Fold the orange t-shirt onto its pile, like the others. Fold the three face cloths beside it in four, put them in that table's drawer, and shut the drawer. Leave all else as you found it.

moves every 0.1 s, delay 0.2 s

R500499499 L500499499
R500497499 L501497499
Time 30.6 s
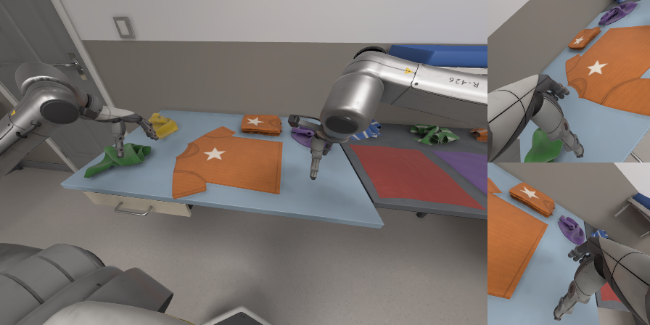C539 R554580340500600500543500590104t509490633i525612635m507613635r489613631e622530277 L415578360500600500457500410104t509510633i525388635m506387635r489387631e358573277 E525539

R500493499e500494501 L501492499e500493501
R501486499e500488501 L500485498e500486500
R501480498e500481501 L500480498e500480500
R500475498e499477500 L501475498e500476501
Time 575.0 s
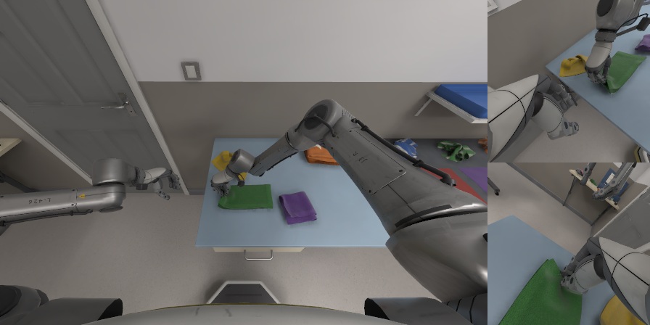C548 R477675350507600495400507500000t517539635i524552635m507556637r489552632e556563330 L429644333517597485467492406036t514475634i525423636m506423635r489423632e351560261 E500548

R513488498500500504500t503524491
R516486499500500505500t503524491
R517487499499500505500t503524491
R517488500499500505500t503524491
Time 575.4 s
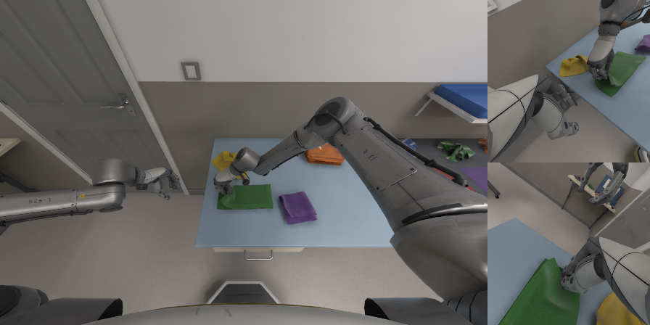C548 R481671349502600495400502500000t517539635i524552635m507556637r489552632e562561330 L430644333517597485466492406036t514475634i525423636m506423635r489423632e351560261 E500548

R517489499500500505500t503524491
R517488499500500506500t503524491
R518489499500500506500t503524491
R519490499500500506500t503524491
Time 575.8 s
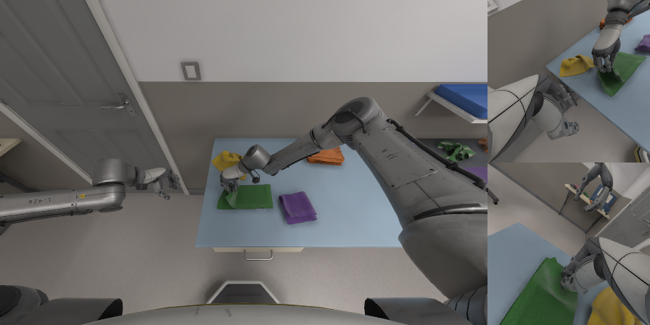C548 R487666349495600495400495500000t517539635i523552635m507556636r489552632e574561329 L429644333517597485466492406036t514475634i525423636m506423635r489423632e351560261 E500548

R519490500500500506500t503524491
R520492499499500506500t503524491
R520494499500500506500t503524491
R520496499500500507500t503524491
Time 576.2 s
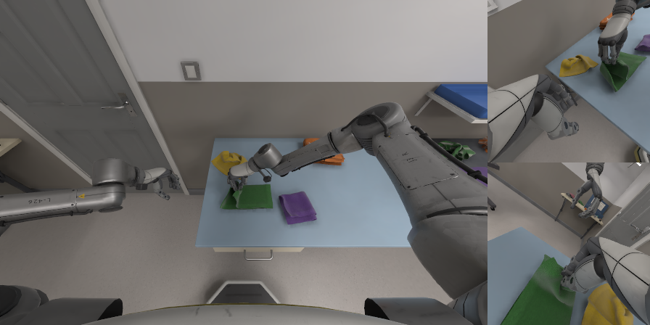C548 R494662350486599495401486500000t517539635i523552635m506552634r489552632e587563326 L429644333517597485466492406036t514475634i525423636m506423635r489423632e351560261 E500548

R521497499500500507500t503524491
R522498499500500507500t503524491
R521499499500500507500t503524491
R521500499499500507500t503524491
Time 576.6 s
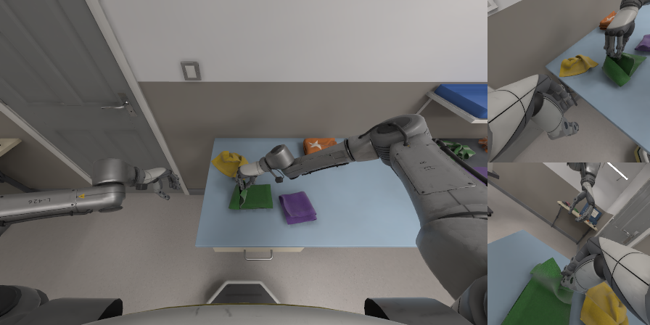C548 R503660350475597495403475500000t517539635i523552635m506551634r489552632e602569319 L429644333517597485466492406036t514475634i525423636m506423635r489423632e351560261 E500548

R521501499500500507500t503524491
R521503499500500507500t503524491
R520504499500500506500t503524491
R518505499500500506500t503524491
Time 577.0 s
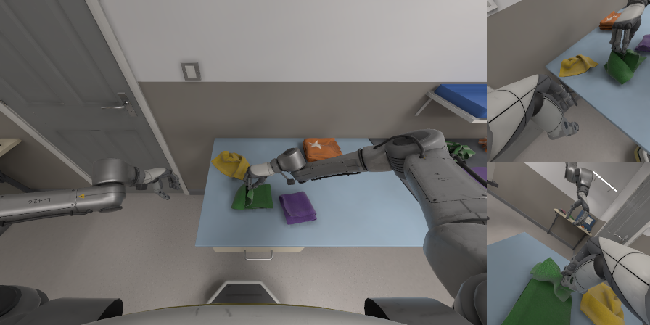C548 R510660350467594495406467500000t517539635i523552635m506551634r489552632e609573314 L429644333517597485466492406036t514475634i525423636m506423635r489423632e351560261 E500548

R514505499500500505500t503524491
R509503499t503524491
R504500499500500501500t503524491
Rt503524491
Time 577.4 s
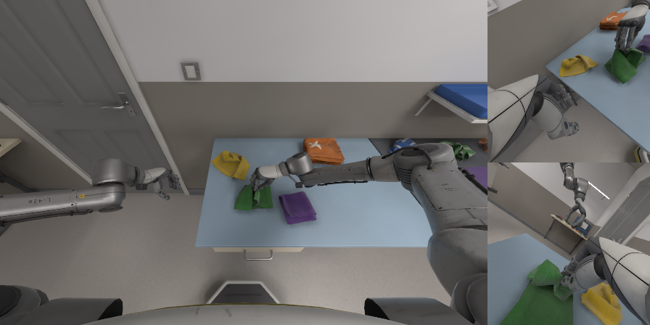C548 R516662350460591495408460500000t517539635i523552635m506551634r489552632e614579309 L429644333517597485467492406036t514475634i525423636m506423635r489423632e351560261 E500548

Rt503524491
Rt503524491
Rt503524491
R500499499t503524491
R499500499t503524491
Rt503524491
Rt503524491
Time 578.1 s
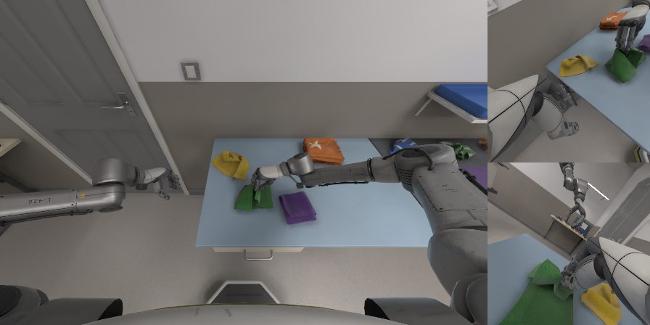C548 R517662350460591495409459500000t517539635i523552635m506551634r489552632e615580309 L429644333517597485466492406036t514475634i525423636m506423635r489423632e351560261 E500548

Rt503524491
Rt503524491
R502499499t503524491
R504501499500500501500t503524491
R508504499500500503500t503524491
R512507499500500504500t503524491
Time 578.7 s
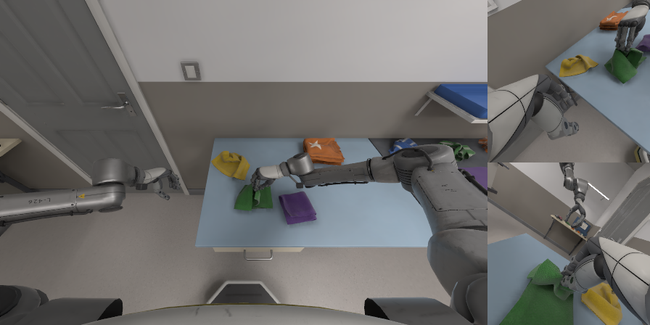C548 R517663350459591495409459500000t517539635i523552635m506551634r489552632e615580309 L429644333517597485467492406036t514475634i525423636m506423635r489423632e351560261 E500548

R514509500500500504500t503524491
R514510500500500504500t503524491
R514510500500500505500t503524491
R514512500500500504500t503524491
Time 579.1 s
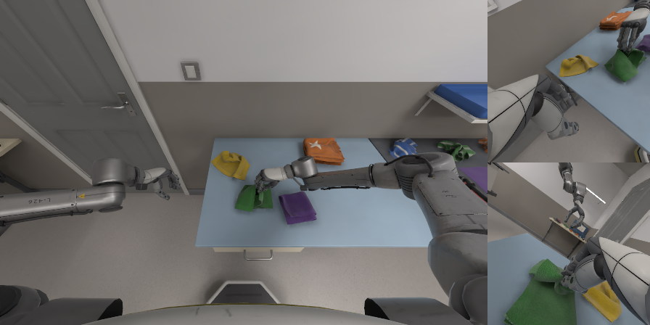C548 R522666350454589495411454500000t517539635i523552635m506551634r489552632e616585305 L429644333517597485467492406036t514475634i525423636m506423635r489423632e351560261 E500548

R513512500500500504500t503524491
R512511500500500503500t503524491
R513512500500501503500t503524491
R513512500500500503500t503524491
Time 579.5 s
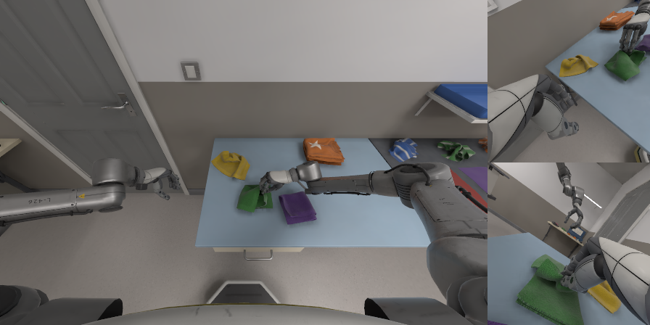C548 R527671350449586495414449500000t517540635i523552635m506551634r489552632e617589303 L429644333517597485467492406036t514475634i525423636m506423635r489423632e351560261 E500548

R513512499500500502500t503524491
R510509500500500502500t503523491
R507506500t503523491
R504503499t503523491
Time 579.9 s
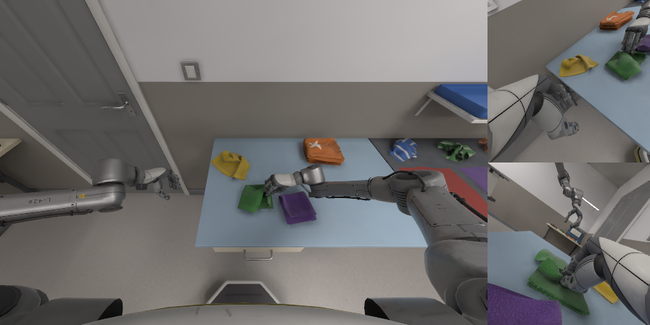C548 R532676351446584495416446500000t517540635i523552635m506548633r489552632e616595300 L429644333517597485467492406036t514475634i525423636m506423635r489423632e351560261 E500548

Rt503523492
Rt503523492
Rt503523491
Rt503523491
Rt502516494i500496498m500504501r500504500
Rt500502497i502510501m500510501r500511500
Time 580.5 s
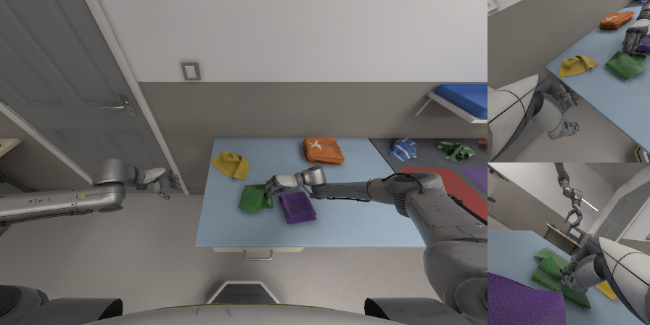C548 R533677351445584494416445500000t517540635i524553635m506548633r489552632e616595300 L429644333517597485467492406036t514475634i525423636m506423635r489423632e351560261 E500548

Rt499492499i501515501m501520503r500516500
Rt498490499i500514499m500518502r500512500
Rt498488501i499513498m500513502r500509500
Rt499496500i500506499m500504500
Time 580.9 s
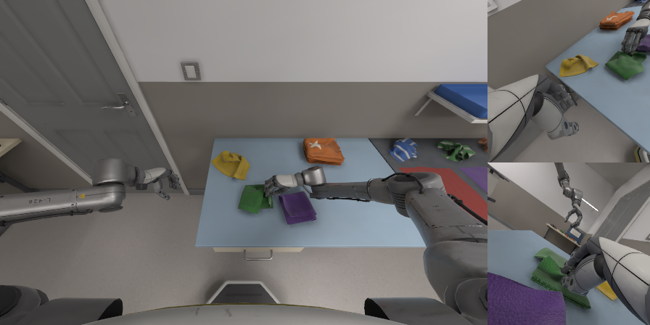C548 R533677351445584494416445500014t516535634i525565636m507566635r489566631e616595300 L429644333517597485466492406036t514475634i525423636m506423635r489423632e351560261 E500548

Ri500502500m500501500
Rt500501500i500498501
Rt500505500i500501500m500499500r500498500
Rt501511498i500498499m500497499r500497500
Rt501516496i499495498m500496499r500497500
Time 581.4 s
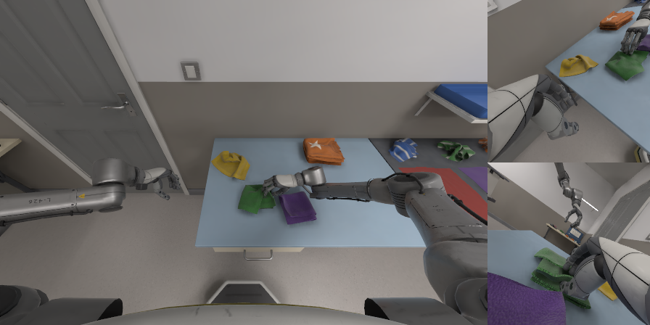C548 R533677351445584494416445500022t515532634i525570635m506570635r489570631e616595300 L429644333517597485467492406036t514475634i525423636m506423635r489423632e351560261 E500548

Rt501510497i500496499r500498500
Rt499502500i500499500r500498500
Rt499496502i500502501r500498500
Rt498495502
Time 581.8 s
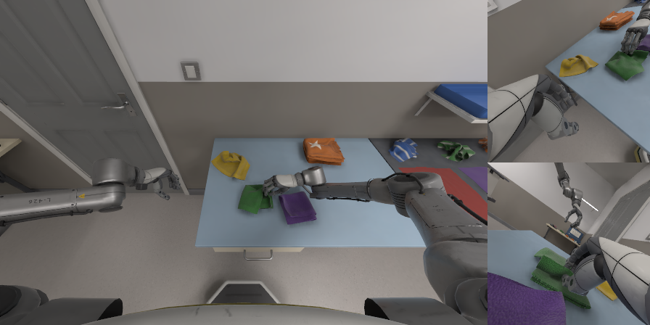C548 R533677351445584494416445500006t518544631i524567634m506566634r489566632e616595300 L429644333517597485467492406036t514475634i525423636m506423635r489423632e351560261 E500548

Rt499496501i500502501m500500501r500498500
hold
Rt499498501
hold
Rt499498501
R503498500501500498500t500499500r500499500
R506497501501500496500
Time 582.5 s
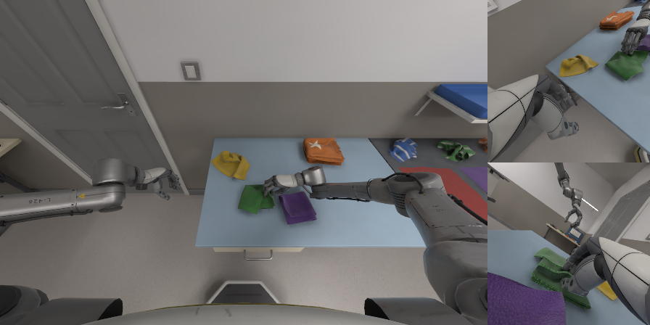C548 R533677351445584494416445500014t516538634i524569635m506566635r489564631e616595300 L429644333517597485467492406036t514475634i525423636m506423635r489423632e351560261 E500548

R509495500500500494500
R510493499500500493500
R510489500500500492500
R509488499500500492500
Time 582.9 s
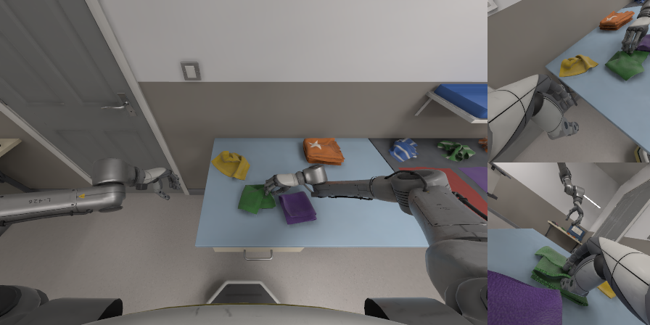C548 R536676351451587495413451500015t516537634i524569635m506566635r489563631e618590301 L429644333517597485467492406036t514475634i525423636m506423635r489423632e351560261 E500548

R506487498500500493500t499495500m500504500r500507500
R503487496500500495500
R501486495500500495500
R501487493500500495500
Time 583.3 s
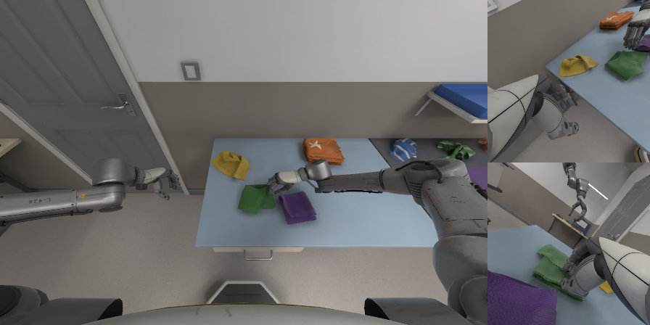C548 R539672351460591495408460500016t516536634i524569635m506566635r489564631e621584302 L429644333517597485466492406036t514475634i525423636m506423635r489423632e351560261 E500548

R501488493500499496500r500501500
R500491494500499498500
R500495497500500499500
hold
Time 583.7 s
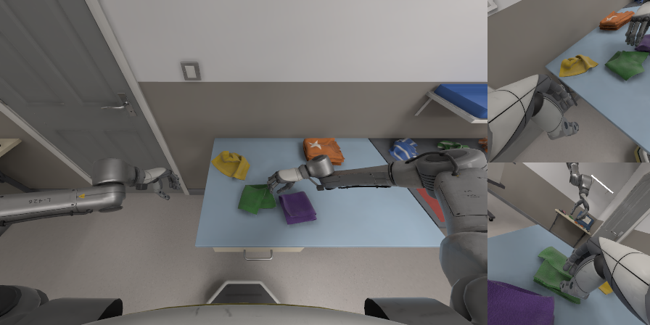C548 R540668349466594495406466500021t516532634i524569635m506570635r489570631e624576302 L429644333517597485466492406036t514475634i525423636m506423635r489423632e351560261 E500548

R500499499
hold
R500499498t500497500i501502500m500502500r500502500
R497499495501501501500
R494500491502502502500i500502500
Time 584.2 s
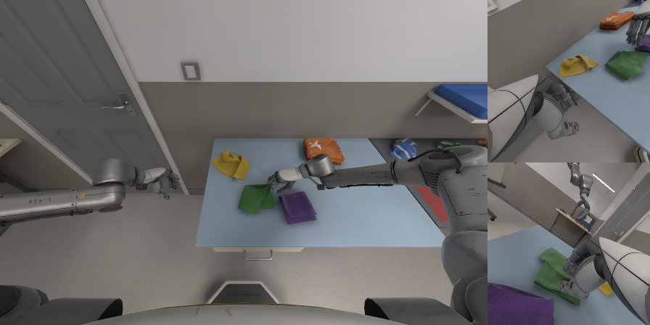C548 R540666348467594495405467500021t516532634i524569635m506570635r489570631e624575302 L429644333517597485467492406036t514475634i525423636m506423635r489423632e351560261 E500548

R491501487502503502500
R490501484503504502500
R489501484504504503500
R488503484504504504500
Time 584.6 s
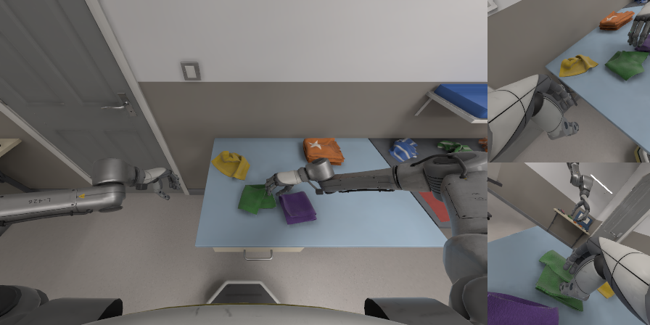C548 R536667345465594499406465502026t515529634i525572635m506572635r489572632e626577300 L429644333517597485466492406036t514475634i525423636m506423635r489423632e351560261 E500548

R487504484503505504500
R488504485503505503500
R488504486504505503500
R487505486504505503500
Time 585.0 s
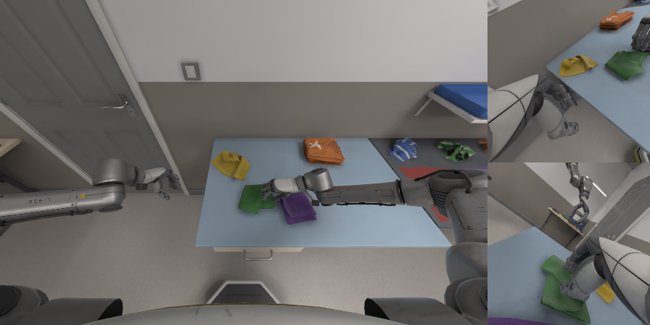C548 R530668338461592506408460507026t515529634i525572635m506572635r489572632e630586291 L429644334517597485467492406036t514475634i525423636m506423635r489423632e351560261 E500548

R486508486503505502500
R485510486503505502500
R486511488504505502500
R488512490504505502500
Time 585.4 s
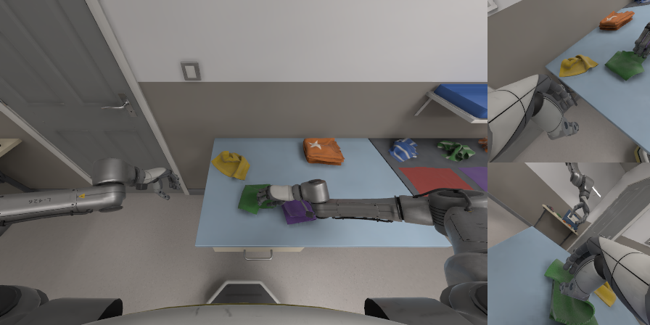C548 R524672333459590514410457512026t515529634i525572635m506572635r489572632e631596284 L429644334517597485466492406036t514475634i525423636m506423635r489423632e351560261 E500548

R492514494503504502500
R494515497
R497514499
R498510500
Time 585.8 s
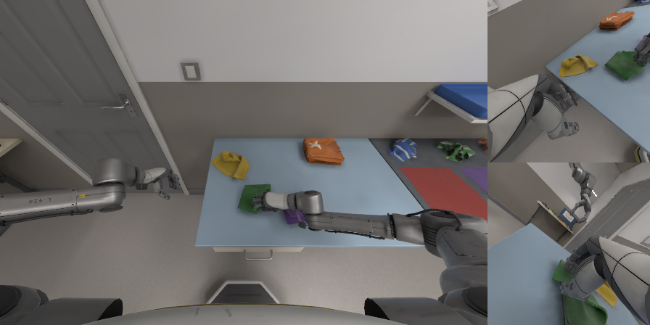C548 R520677331458589519412455515026t515529634i525572635m506572635r489572632e629605277 L429644334517597485467492406036t514475634i525423636m506423635r489423632e351560262 E500548

R500506499
R500501499
Rt500499501
hold
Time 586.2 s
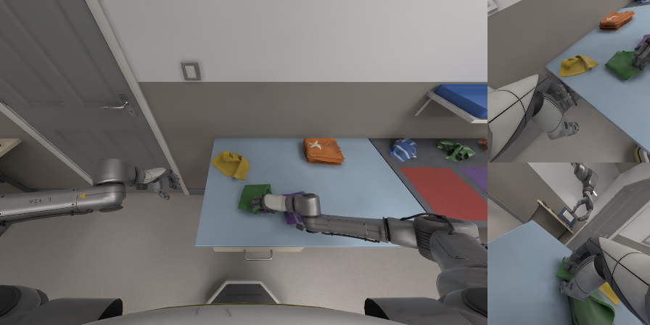C548 R520680331457588519412454515025t515531633i525572635m506572635r489572632e627609276 L429644334517597485466492406036t514475634i525423636m506423635r489423632e351560262 E500548

R500500499t500499501i500499500m500499500r500498500
R497501500t500503500i500496500m500495500r500494500
R494501500t501504500
R494500500i500496500m500495500r500494500
R496498499t500503500i500496500m500495500r500494500
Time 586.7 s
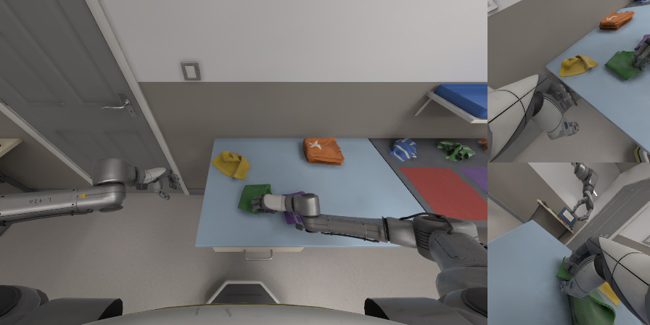C548 R518681331458588519412455515019t516534634i525569635m506568635r489567632e626609277 L429644334517597485467492406036t514475634i525423636m506423635r489423632e351560262 E500548

R497498499t500503500i500496500m500495500r500494500
R498498499i500496500m500495500r500494500
R498498500t500503500i500496500m500495500r500494500
R498498500t500503500i500496500m500495500r500494500
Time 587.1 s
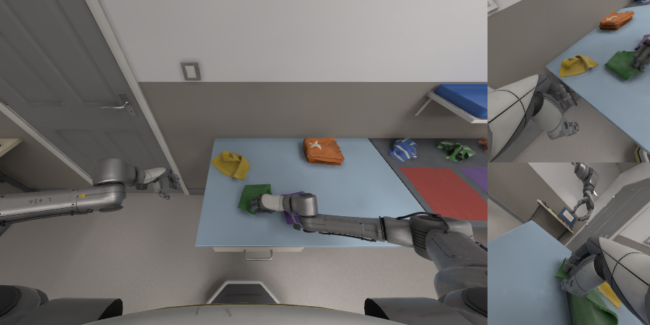C548 R517680331458588519412455515010t516537634i525564635m506562635r489561632e625610277 L429644334517597485467492406036t514475634i525423636m506423635r489423632e351560262 E500548

Rt501503500i500495500m500495500r500494500
Rt501504500i500495500m500495500r500494499
Ri500495500m500495500
Rt501504500i500494500m500494499
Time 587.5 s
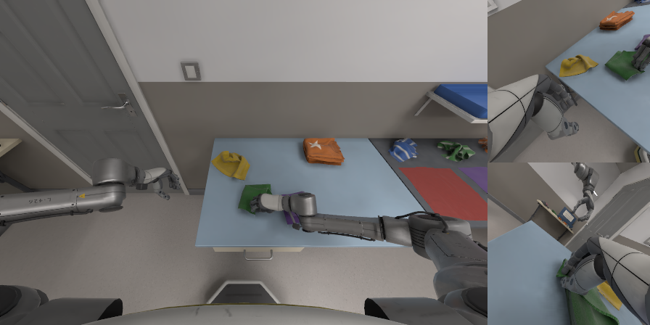C548 R516680331458588519412455515003t517539634i525559636m506557636r489554632e625610278 L429644334517597485467492406036t514475634i525423636m506423635r489423632e351560261 E500548

Rt501506500i500494499r500499500
Ri500493499
Rt501511497i499493498m499495498
Rt502519494i497489496m499492497
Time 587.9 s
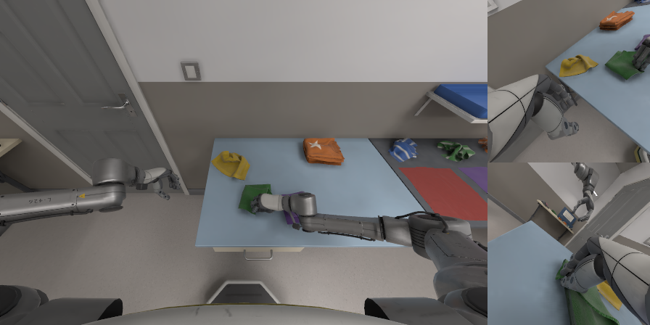C548 R516680331457588519412455515000t517539636i526556636m507555637r489551631e625610278 L429644334517597485467492406036t514475634i525423636m506423635r489423632e351560262 E500548

Rt503526490i496486494m499490495
Rt503526490
Rt503525490
Rt503525491
Rt503524491
Rt503523491
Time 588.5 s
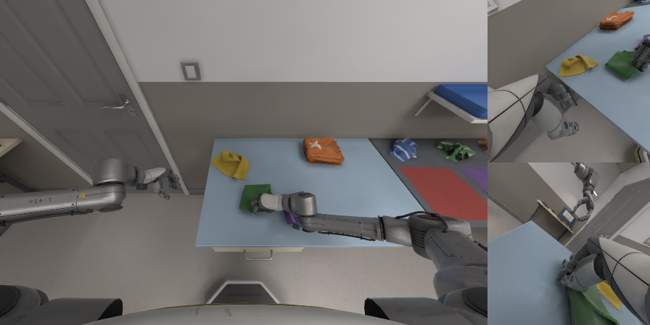C548 R516680331457588519412455515000t517541635i527553635m506553636r489551631e625610278 L429644334517597485467492406036t514475634i525423636m506423635r489423632e351560262 E500548

Rt502521491
Rt502521491
R500498499t502521491
R501495500500500499500t502522491
R501491500499500498500t502522491
R501487501498499497500t502521491
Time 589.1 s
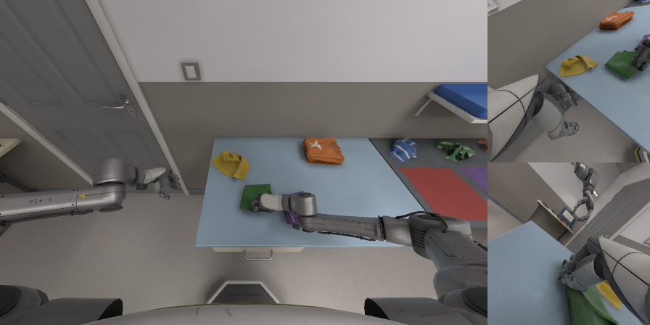C548 R516680331457588519412455515000t517543635i526550634m506553636r489551631e625609278 L429644334517597485466492406036t514475634i525423636m506423635r489423632e351560262 E500548

R502485502498498496500t502521491
R502484503498497497500t502521491
R503485502498497498500t502521491
R503484502498497498500t502521491
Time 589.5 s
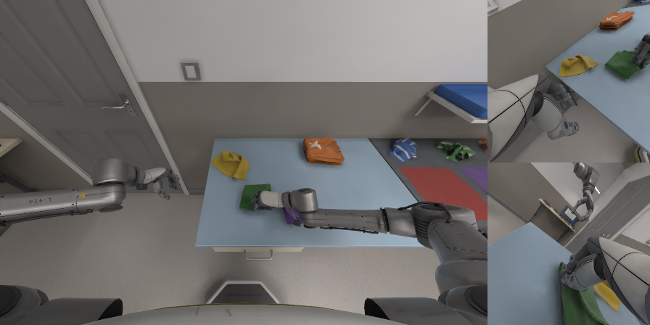C548 R516675332461591517410459515000t517543634i526550634m506553636r489551631e626603283 L429644334517597485467492406036t514475634i525423636m506423635r489423632e351560262 E500548

R504485502498496498500t502521491
R504488502t502521491
R502492501499498499500t502521491
R501495500t502521492
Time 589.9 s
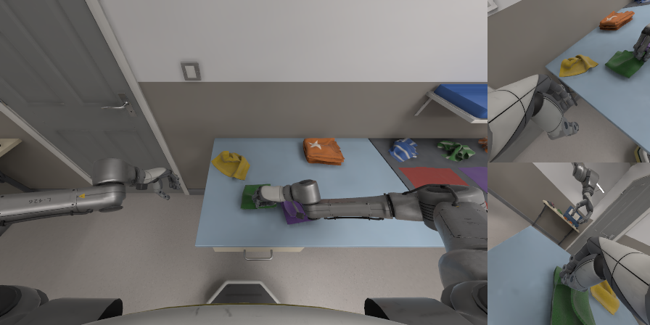C548 R518669333463592512408462511000t517544634i526550634m506553636r489551631e628591291 L429644334517597485467492406036t514475634i525423636m506423635r489423632e351560261 E500548

Rt502521492
Rt502521492
Rt502521491
Rt502521491
Rt502521491
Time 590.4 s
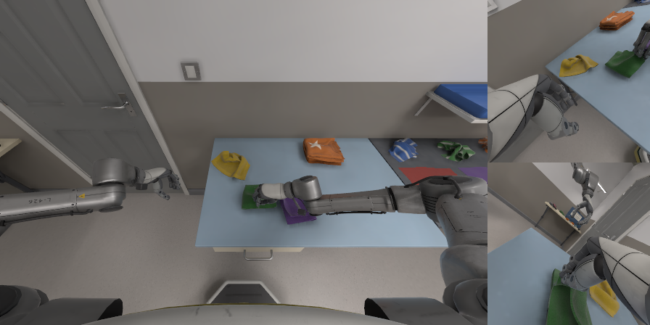C548 R518667334464593511408463510000t517544634i526550634m506553636r489551631e628589293 L429644334517597485467492406036t514475634i525423636m506423635r489423632e351560261 E500548

Rt502521491
R502498500t502521491
R504495501499498501500t502521492
R506493502499496501500t502521492
R508493503499495501500t502521492
R510496503498494501500t502521491
R511501503499494502500t502521491i496491496
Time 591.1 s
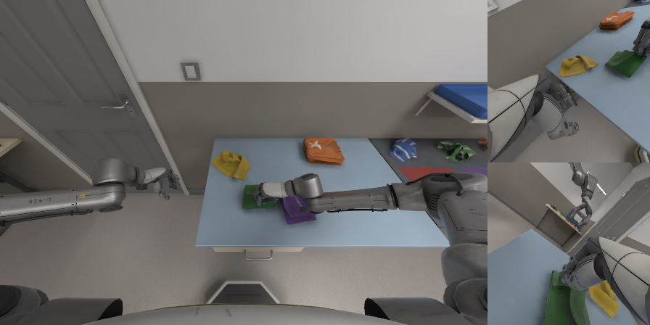C548 R520665334463592509408462507000t517544634i526550634m506553636r489551631e628585295 L429644334517597485467492406036t514475634i525423636m506423635r489423632e351560261 E500548

R512506503499495503500t502521491
R513510502499495504500t502521492
R513511502499495504500t502521492
R512511501499495503500t502521492
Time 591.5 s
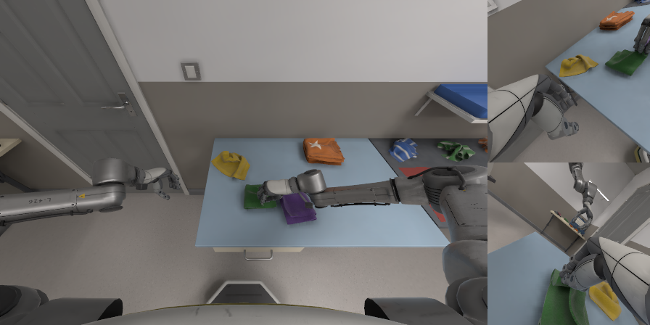C548 R524666336460591505409460501000t517544634i526551635m506553636r489551631e628584295 L429644334517597485467492406036t514475634i525423636m506423635r489423632e351560261 E500548

R511511501498495503500t502521492
R511511502498496503500t502521492
R511511502498496503500t502521492
R511510501498496503500t502521492
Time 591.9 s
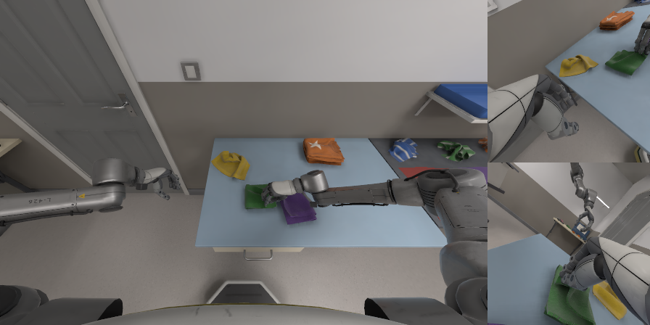C548 R528671336455589500411455495000t517544635i526551635m506553636r489551631e626587296 L429644334517597485467492406036t514475634i525423636m506423635r489423632e351560261 E500548

R510509500499497502500t502521492
R508508500500498502500t502520492
R506505500t502520492
Rt502520492
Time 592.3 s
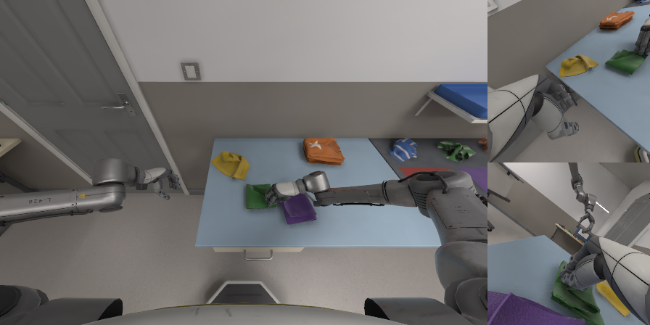C548 R533676337451587495414450491000t517544635i526551635m506553636r489551631e623590296 L429644334517597485467492406036t514475634i525423636m506423635r489423632e351560261 E500548

R501500499t502520492
Rt502520492
Rt502520492
Rt502519492i496491496m500492496r500501500
Rt501510495i498498499m500500498r500507501
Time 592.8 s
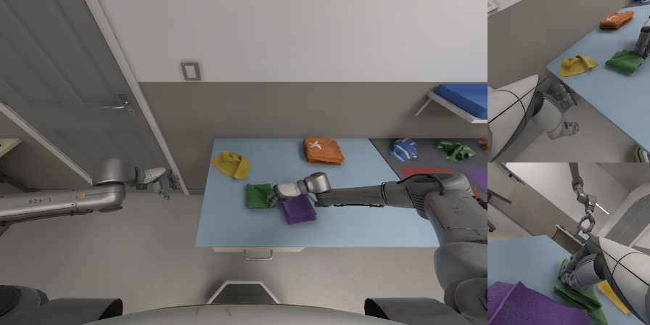C548 R534677337450586495414450491000t517544635i525551635m507553636r489551631e623591296 L429644334517597485467492406036t514475634i525423636m506423635r489423632e351560261 E500548

Rt499495499i501510501m500511500r500511500
Rt498487500i501516501m499512498r500515500
Rt497484500i501518500m500516499r500510499
Ri499513500m500511500r500510500
Rt499496500i499505499m500506501
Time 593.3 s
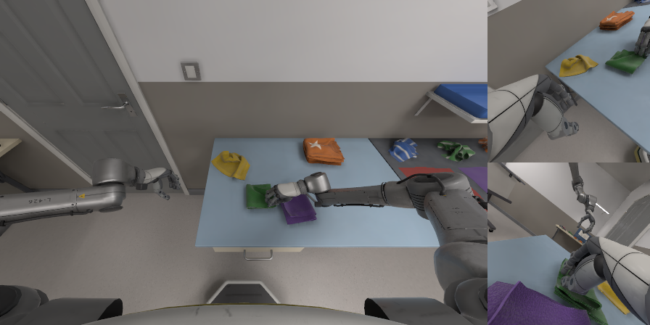C548 R534677337450586495414450491010t516537634i526563636m506563635r489564631e623591296 L429644334517597485467492406036t514475634i525423636m506423635r489423632e351560261 E500548

Rm500501501
Ri500499500r500501500
hold
hold
hold
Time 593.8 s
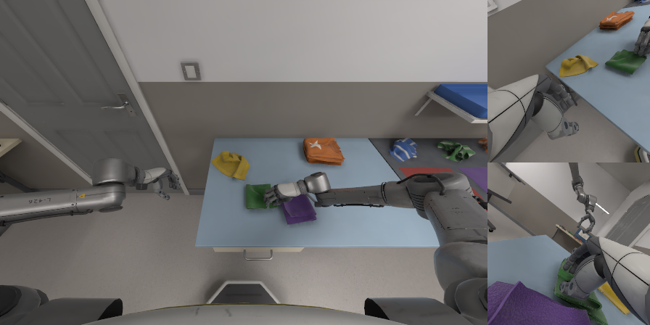C548 R534677337450586495414450491025t515530634i525571635m507571635r488571631e623591296 L429644334517597485466492406036t514475634i525423636m506423635r489423632e351560261 E500548

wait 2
R504499499500500499500
R507498498500501498500
R509495496500502497500
R511493495500502496500
R511491495500503495500
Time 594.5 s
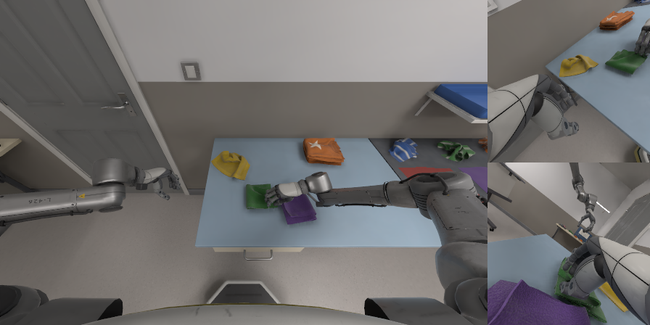C548 R537676337452588495413452492024t515530634i525571635m507571635r488571631e625589295 L429644333517597485467492406036t514475634i525423636m506423635r489423632e351560261 E500548

R509489495500504494500
R507487495500504494500
R505486496501504494500
R503485497501504494500
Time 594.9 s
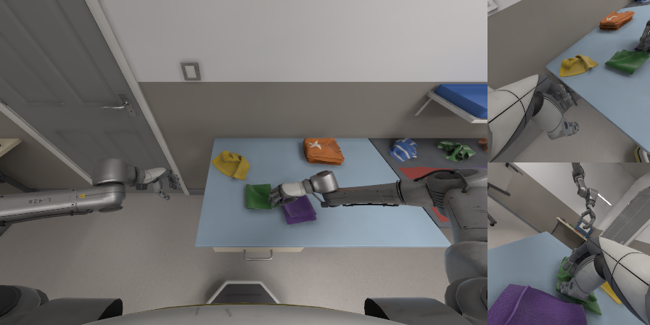C548 R540673335459591498409459496024t515530634i525571635m507571635r488571631e629584294 L429644334517597485467492406036t514475634i525423636m506423635r489423632e351560261 E500548

R502485497500504494500
R502487498500503495500
R501491499500502497500
R500494499500501498500
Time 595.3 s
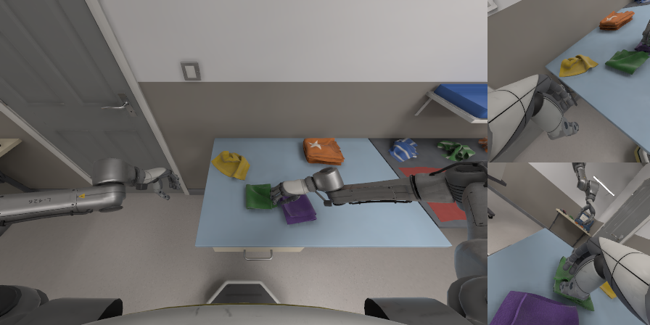C548 R542667334468595500405468502024t515530634i525571635m507571635r488571631e634574293 L429644334517597485467492406036t514475634i525423636m506423635r489423632e351560261 E500548

hold
R500499499
hold
B501500500
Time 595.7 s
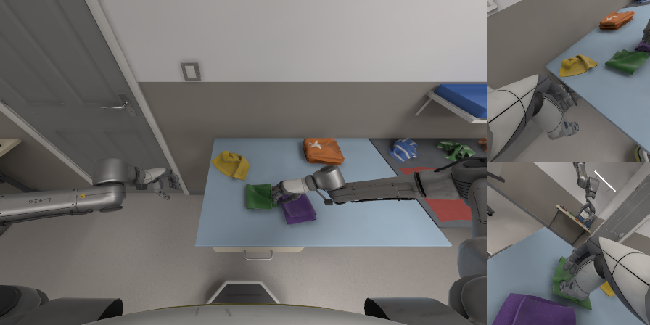C548 R542665334469595501405469503024t515530634i525571635m507571635r488571631e634572293 L429644334517597485467492406036t514475634i525423636m506423635r489423632e351560261 E500548

B507504500
B518511500
B530519500
B540525500
B546529500
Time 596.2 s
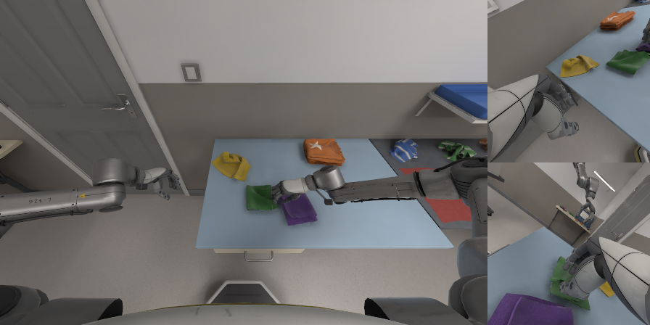C548 R541665336469595501405469503024t515530634i525571635m507571635r488571631e631573298 L428644335516598486467492406036t514475634i525423636m506423635r489423632e348561266 E500548

B548530500
B544528500
B537523500
B526516500
